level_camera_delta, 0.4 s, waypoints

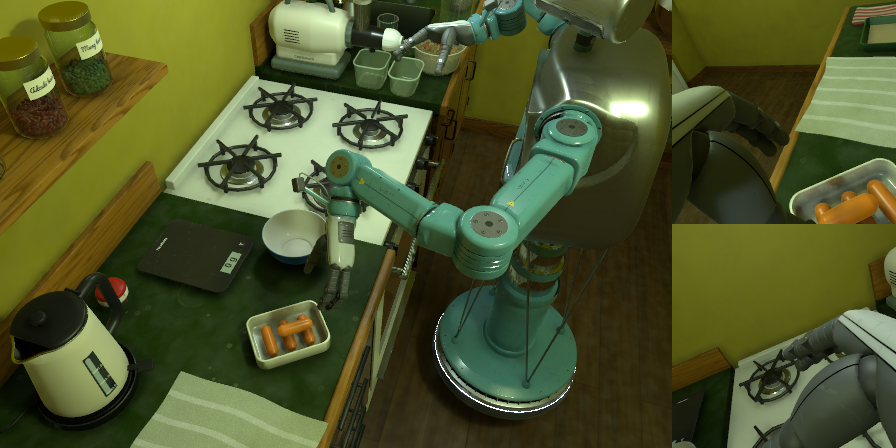R 179 660 1149, -62 45 -64, -69 6 72, 96, tips 15 -12 123, 21 106 124, 4 106 125. L -42 835 654, -44 88 -19, -35 3 94, 77, tips 15 -1 124, 21 -93 126, 4 -93 125. Camera 982, -1 72 70, 100 1 0

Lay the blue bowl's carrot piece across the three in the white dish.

R500500500 L514494505500500499501t500500500i500500500m500499500
